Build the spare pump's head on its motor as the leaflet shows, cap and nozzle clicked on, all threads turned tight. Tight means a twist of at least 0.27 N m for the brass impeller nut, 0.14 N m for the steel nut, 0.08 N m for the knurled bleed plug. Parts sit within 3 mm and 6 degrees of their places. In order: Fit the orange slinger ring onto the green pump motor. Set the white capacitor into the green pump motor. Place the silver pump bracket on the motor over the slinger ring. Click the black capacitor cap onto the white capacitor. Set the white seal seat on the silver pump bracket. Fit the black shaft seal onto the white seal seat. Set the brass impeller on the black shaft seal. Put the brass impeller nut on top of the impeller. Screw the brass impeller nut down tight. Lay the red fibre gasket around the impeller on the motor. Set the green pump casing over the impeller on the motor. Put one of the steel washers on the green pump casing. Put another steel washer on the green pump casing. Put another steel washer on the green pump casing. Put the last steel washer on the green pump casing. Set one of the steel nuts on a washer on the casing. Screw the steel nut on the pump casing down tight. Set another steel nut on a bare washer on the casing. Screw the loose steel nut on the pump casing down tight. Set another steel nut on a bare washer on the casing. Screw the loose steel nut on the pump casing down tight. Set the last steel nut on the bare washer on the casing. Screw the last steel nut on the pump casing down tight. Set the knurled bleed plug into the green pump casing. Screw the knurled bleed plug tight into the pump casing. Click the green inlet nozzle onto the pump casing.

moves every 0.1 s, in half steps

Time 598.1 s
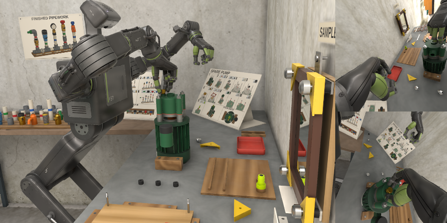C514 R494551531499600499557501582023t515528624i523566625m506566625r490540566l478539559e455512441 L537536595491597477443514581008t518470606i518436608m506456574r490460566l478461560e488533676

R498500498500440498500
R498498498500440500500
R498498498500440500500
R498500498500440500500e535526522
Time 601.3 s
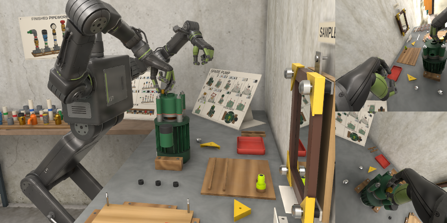C514 R494551531499600499600501494011t515532624i524558625m506558626r490541556l478541551e450482461 L536536595491597477443514581008t518470606i518436608m506456574r490460566l478461560e488533676

R498498498500618500500t502519494i498492497m499489495
R498498498500622500500r500501500e513450631
R498498498500618500500
R498498498500580500500
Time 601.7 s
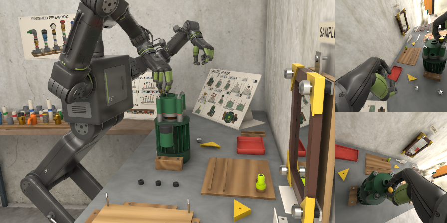C514 R494551531499600499560500420010t515533624i523558625m506558626r490543556l478542551e453471487 L536536595491597477443514581008t518470606i518436608m506456574r490460566l478461560e488533676

R498498498500532500500
Rt502516494m500490495
Rt501512496i499494498m500492496
R498498498500502500500t501515495i499493498m500491496
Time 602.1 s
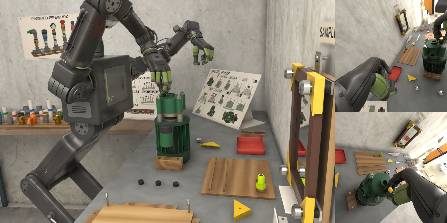C514 R494551531499600499548499412011t515532624i523558625m506558626r490543556l478542551e454471490 L536536595491597477443514581008t518470606i518436608m506456574r490460566l478461560e488533676

R498498498500540500500m500492496
R498498498502584500500t501511497i499495499m500494498e548526531
R498498498500574500500t500505499i500498499m500497499e559538511
Rt500499500i500501500m499500500e538528494
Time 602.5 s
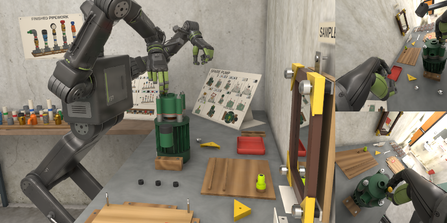C514 R494550531499600499508499400012t515532624i524559625m506559626r490543556l478542551e461475494 L536536595491597477443514581008t518470606i518436608m506456574r490460566l478461560e488533676

Rt500497500i500503500m500502500
Rt501496500i500505500m500505500
R498498500500500500500t500496500
hold
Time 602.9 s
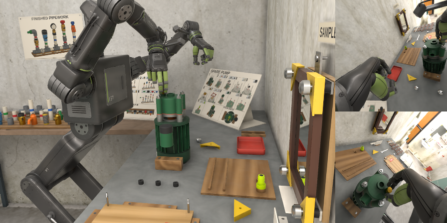C514 R494550531499600499506499400020t515528624i524563625m506562626r490543556l478542551e462476493 L536536595491597477443514581008t518470606i518436608m506456574r490460566l478461560e488533676

R500498498500496500500t500500499i500502500m500504499r500499502l500499504
R500500498500460500500t500501500r500498506l500499503e481488489
R498500498502414500500i500502500m500502499r500499504l501498506e468484464
R496498498500388500500r500499503l501499503e482504425
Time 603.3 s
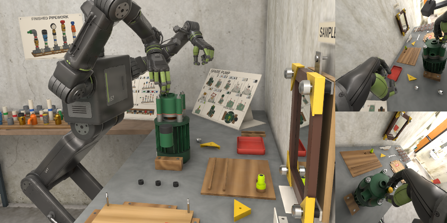C514 R494551531499600499536500407023t515527624i524565625m506566625r490541560l478540554e459474489 L537537595491597477443514581008t518470606i518436608m506456574r490460566l478461560e488533676

R496496498500382498500r500498504
R500498498502382500500l500500502
R500500498500380500500
R500500498500382500500r500500502e483570381
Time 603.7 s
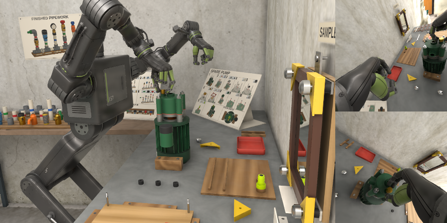C514 R494551531499600499591501458023t515528624i524566625m506566625r490539564l478539557e457483466 L536536595491597477443514581008t518470606i518436608m506456574r490460566l478461560e488533676

R498498500500384500500r500501501l500500502
R498498500502392498500r500501501
R498500498502398498500r500501501
R500500498500406500500l501500501e495574448
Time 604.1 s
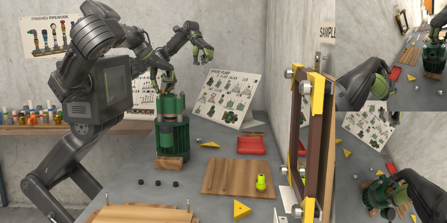C514 R494551531500600499588501548023t515528624i524566625m506566625r490540566l478539559e453502445 L536536595491597477443514581008t518470606i518436608m506456574r490460566l478461560e488533676

R500498498500422500500
R498498500500434500500
R498500498500440500500
R498500498500440500500
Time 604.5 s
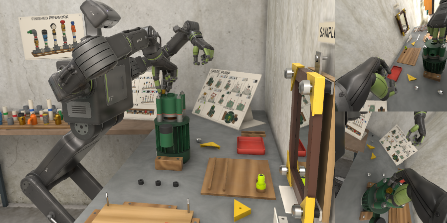C514 R494551531499600499552501585023t515528624i524566625m506566625r490540566l479539560e456513440 L536536595491597477443514581008t518470606i518436608m506456574r490460566l478461560e488533676

R498500498500440500500
R498498498500440500500
R498498498500440500500e533528518
R498498498500432498500
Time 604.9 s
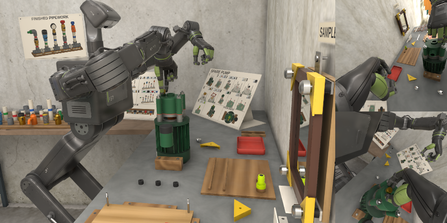C514 R494551531499600499509501600023t515528624i524566625m506566625r490540566l479539560e462521443 L536536595491597477443514581008t518470606i518436608m506456574r490460566l478461560e488533676

R496500498500410498500
R496500498500390500500e572530566
R498500498500380500500e573512582
R498498500500378498500t500505500i500496500m500495500e565498589
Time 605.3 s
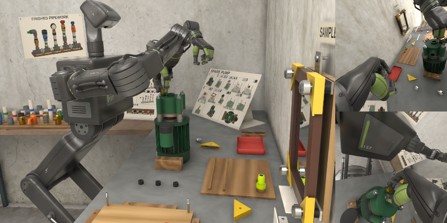C514 R494551531499600500438500579023t515528624i524566625m506566625r490540566l479539560e475527455 L537536595491597477443514581008t518470606i518436608m506456574r490460566l478461560e488533676

R498498498498378498500e557490593
R498498498498394498500t500505500m500495500e545488584
R496498498498440500500t499500500i500496500m500495500
R496500498498494500500t500499500m500495500
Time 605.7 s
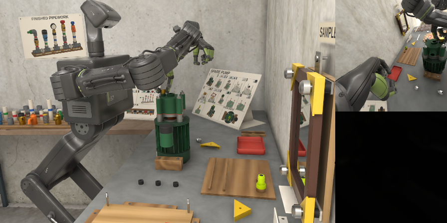C514 R494551531499600500402499520015t515531625i524561625m506560625r490540566l479539560e485526470 L537536595491597477443514581008t518470606i518436608m506456574r490460566l478461560e488533676

R498500496498556498500i500496501m500495500e478494459
R498500496498600498500i500500501m500497500
R498498498500618500500t500508498i499498499m500497498r500500499l500500499e441488411
R500498498500622500500t501516495i499495497m500493496r500500497l500500497
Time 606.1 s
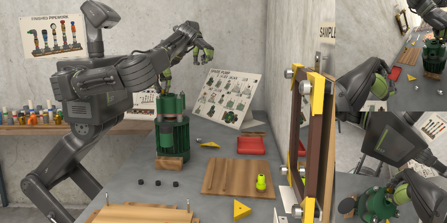C514 R494551531499600499430500571014t515530625i524559626m506558626r490540566l479539560e477524457 L536536595491597477443514581008t518470606i518436608m506456574r490460566l478461560e488533676

R500498498500624500500t502522492i498492496m499490494e421470418
R498498500502616498500t503520494r500500497
R496496500502594498500i498492497m499489495r500500497l501501498
R498496500502570498500t502518494l501501498e450460473
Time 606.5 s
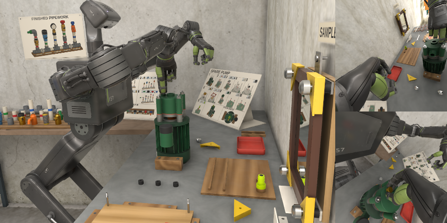C514 R494552531499600499497501600011t515533624i523559625m505558625r490540563l479540557e461518443 L536536595491597477443514581008t518470606i518436608m506456574r490460566l478461560e488533676

R498496500502562500500t502513496i500494498m500492497r500500497l501501498
R498496500500560500500m500493497r500500497l500500498
R498496500500560500500i499495499l500500498
R498496500500560498500m500492496r500501497l500500498
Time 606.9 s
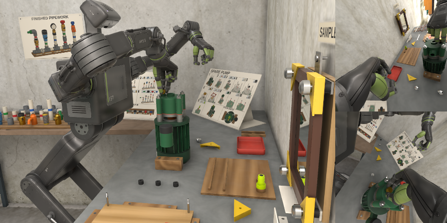C514 R494552531499600498542502591011t515532624i524558625m506558626r490540560l479540554e454509441 L537536595491597477443514581008t518470606i518436608m506456574r490460566l478461560e488533676

R498496500502560500500t502516495i499494498l500501498e471446512
R498498500502564500500t502514496m500494498r500501498
R498498500500576500500t502516495m500493497r500501499l500501498
R498498500500588500500t502518494i498494498
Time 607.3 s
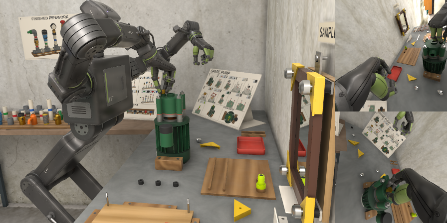C514 R494551531499600499584501555010t515533624i524558625m506557625r490541557l478541552e449496445 L536536595491597477443514581008t518470606i518436608m506456574r490460566l478461560e488533676

R498498500500598500500t503521493i498492497m500490495r499501499
R498498500500606500500r499501499e505410600
R498498500498610502500
R500498500498618502500t503520493r500501500e511424634
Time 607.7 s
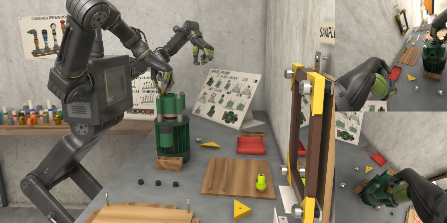C514 R494551531499600500598501482010t515533624i524558625m506558626r490542556l478542551e449479464 L536536595491597477443514581008t518470606i518436608m506456574r490460566l478461560e488533676

R500498500498620500500
R500498498498622500500
R500498498500600500500
R500498498500554500500
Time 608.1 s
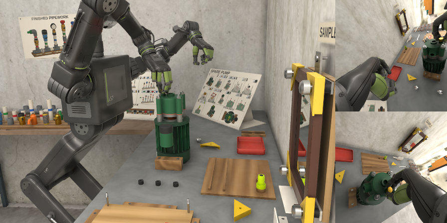C514 R494551531500600499554499416010t514533624i524558625m506558626r490543556l478542551e453471489 L536536595491597477443514581008t518470606i518436608m506456574r490460566l478461560e488533676

R500498498500516500500
hold
hold
R500498498500550502500
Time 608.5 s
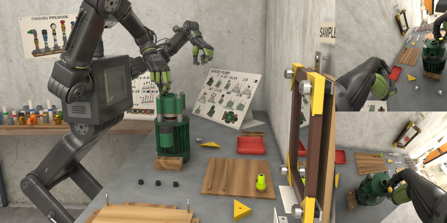C514 R494551531501600499548499412010t514533624i524558625m506558625r490543556l478542551e453470490 L536536595491597477443514581008t518470606i518436608m506456574r490460566l478461560e488533676

R500498498500592502500t503516495i498494498m499492496e554530535
R500498500500570502500t501506498i499498499m500498499e559538511
R500498498500526502500t500499500i500501500m500501500e536526492
Rt500496500i500503500m501503500
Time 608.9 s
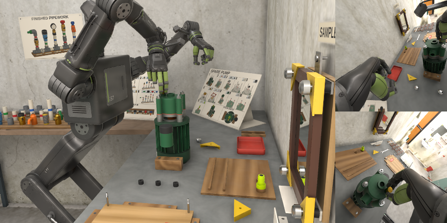C514 R494551531500600499506499400011t514532624i524559625m506559626r490543556l478542551e461475494 L537536595491597477443514581008t518470606i518436608m506456574r490460566l478461560e488533676

Rt500495500i500505500m500505500
Rt501496499i500507500m500508499r500498503l500498504
Rt501498500i500504501m500506500r500497504l500499503
R498498498500492502500t501500500m500503500r500498506l501498506
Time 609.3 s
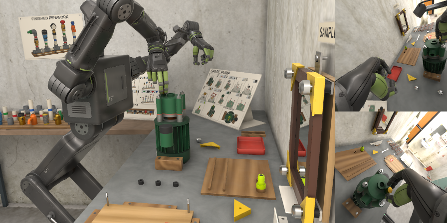C514 R494550531500600499505499400024t514527624i524565625m506566625r490541559l478540553e462476493 L536536595491597477443514581008t518470606i518436608m506456574r490460566l478461560e488533676

R498498498500450502500l500499503
R498500498502406500500r500500503
R498500498502386500500r500500502l500500502
R498498498500380500500r500500502
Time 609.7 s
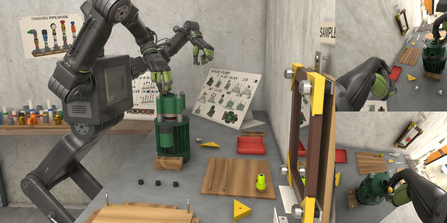C514 R494551531499600500559500419023t515527624i524565626m506566625r490540563l478539557e460477482 L536536595491597477443514581008t518470606i518436608m506456574r490460566l478461560e488533676

R498498498500380498500i500501500r500500503l501500503e482536393
R500500500500380498500
R498500500500384500500
R498500498500386500500e480586391
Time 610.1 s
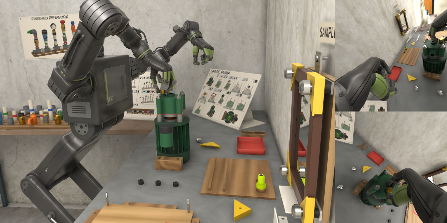C514 R494551531499600499600501494024t515527624i524566626m506566625r490540566l479539559e456489458 L536536595491597477443514581008t518470606i518436608m506456574r490460566l478461560e488533676

R500498498500392500500
R498498498500400500500
R498498498502410500500
R500498498502424498500
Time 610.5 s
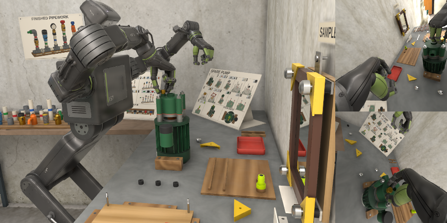C514 R494551531499600499577502564024t515527624i524566626m506566625r490540566l479539560e454507442 L536536595491597477443514581008t518470606i518436608m506456574r490460566l478461560e488533676

R500500498500436498500
R498500498500438500500e516540495
R498498498500440500500
R498498498500438500500
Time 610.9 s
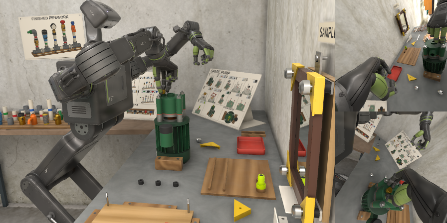C514 R494551531499600499540501592024t515527624i524566626m506566625r490540566l479539560e457516440 L536536595491597477443514581008t518470606i518436608m506456574r490460566l478461560e488533676

R498500498500440500500
R498500498500440500500
R498500498500428498500e544530530
R496500498500406498500
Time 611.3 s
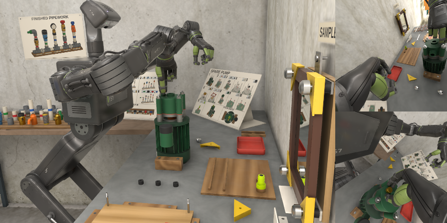C514 R494552531499600499493501600024t515527624i524566626m506566625r490540566l479539560e465524444 L536536595491597477443514581008t518470606i518436608m506456574r490460566l478461560e488533676

R496498500498388500500
R498498500498380500500e573518584
R498498498500378500500t500505500i500493500m500495500e561498587
R498498498500380498500
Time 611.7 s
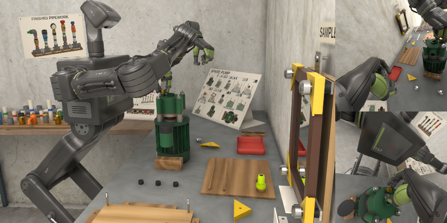C514 R494551531499600500420499559022t515528624i524565626m506565625r490540566l479539560e480528461 L537537595491597477443514581008t518470606i518436608m506456574r490460566l478461560e488533676

R496498498498402498500i500493499m500495500e540492578
R496500498498448500500t500499500i500493499m500495500
R498500496498508500500i500498500m500495500
R498500496498566498500m500495500
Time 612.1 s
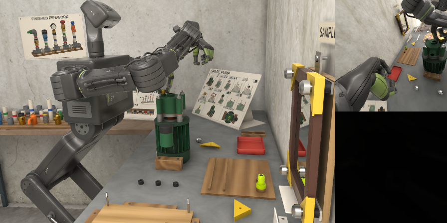C514 R494551531499600499403499524014t515530624i524558626m506559626r490540566l479539560e485528469 L536536595491597477443514581008t518470606i518436608m506456574r490460566l478461560e488533676

R498498498500604498500i499501500m500494500e454488420
R498498498500616500500m500494499
R498498498500620500500t500501500i500498499m500496499
R498500500500620500500t501508498i499494498m499496497r500500499l500500499e426476420
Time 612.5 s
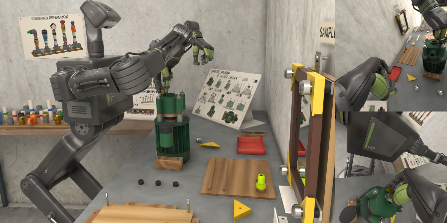C514 R494552531499600498450501587013t515529624i524558626m507556627r490540566l479539560e473525452 L536536595491597477443514581008t518470606i518436608m506456574r490460566l478461560e488533676

R500498498502618498500t501516495i499491497m499492495r500500497l500500497
R500498496502614498500t502521493i498489496m499490494e423448448
R500498498502608500500m499489495r500500497
R498496498502602500500r500500497l501501498
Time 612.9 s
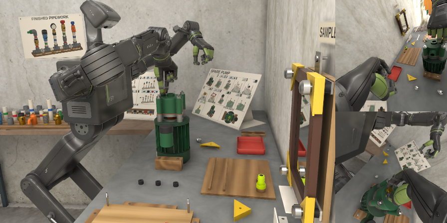C514 R494552531499600499531502595010t515532624i524556625m506557626r490540563l479539557e458515441 L536536595491597477443514581008t518470606i518436608m506456574r490460566l478461560e488533676

R498496498500598498500m499488494l501501498
R498498498500596498500m500488494r500500497l501501498e467414524
R498498498500594498500r500501497l500500498
R498498498500596500500t502515495m500491496l500500498
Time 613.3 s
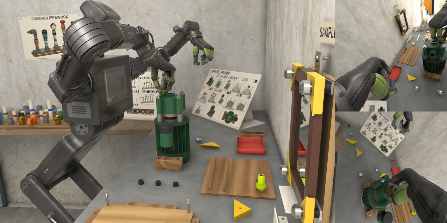C514 R494551531499600499586501551004t515535623i524554624m506555625r490540560l479540554e451499445 L536536595491597477443514581008t518470606i518436608m506456574r490460566l478461560e488533676

R498498498502602500500r500501497l500500498
R498498498500608500500t502517494i497491497l500500498e512410602
R498498498500614500500r500501498l500501498
R500498498500618500500t501511497i498493498m501493497e515430627
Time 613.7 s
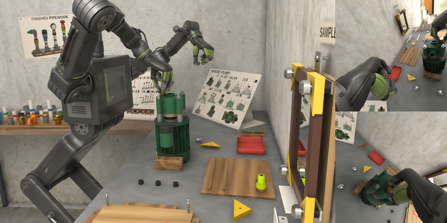C514 R494551531499600499597500475007t515534624i524556625m505555626r490541557l479541552e453481465 L536536595491597477443514581008t518470606i518436608m506456574r490460566l478461560e488533676

R500500498500618500500t501513496i498491497m501491496r499501499l500501499
R498500498500610500500t501511496i498493497m500493496
R498500498500568500500t500505498i499498499m500497498r500500501
Rt500500499i499501500m499500500r501500500l500499500
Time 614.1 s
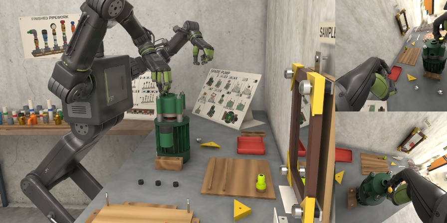C514 R494551531500600499556499417009t515532624i525556625m505557626r490542556l478542551e456474486 L536536595491597477443514581008t518470606i518436608m506456574r490460566l478461560e488533676

Rt500498500i500503500m500503500
Rt500496500i500505500m499504500
Rt500495500i499509499m500510499r500499504l501499504
Ri499507500m501508500r500498506l500499505
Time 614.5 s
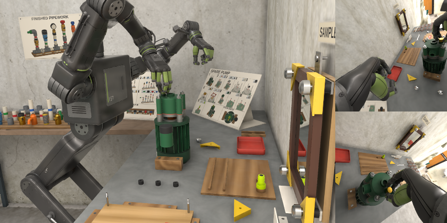C514 R494551530500600499555499416018t515528624i525562625m504561626r491542557l478540552e456474486 L536536595491597477443514581008t518470606i518436608m506456574r490460566l478461560e488533676

Rt500500501m502505499r499499508l500500506
R498498498500492500500l500499505
R498498498502452500500r500500502l500500502e492506462
R500498498502410500500r500500502l500500501
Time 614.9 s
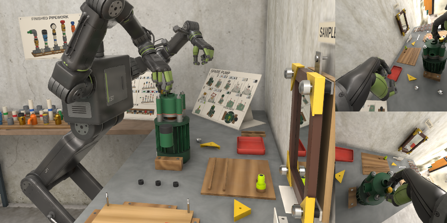C514 R494551531500600499566500425024t515528625i524566625m506566625r490540564l478539558e456474482 L536536595491597477443514581008t518470606i518436608m506456574r490460566l478461560e488533676

R498500498500388500500l500500501
R498500498500382500500e485558381
R498498498500386500500
R498500500500392500500
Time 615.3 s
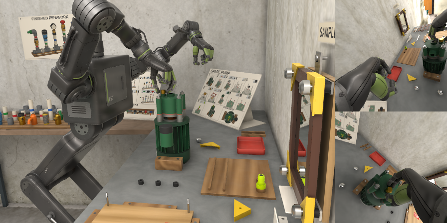C514 R494551531499600499599501489023t515528625i524566625m506566625r490540566l478539559e452486458 L536536595491597477443514581008t518470606i518436608m506456574r490460566l478461560e488533676

R500500500500396500500e491586412
R500498500502402498500
R498498498502406498500
R498498496500406500500
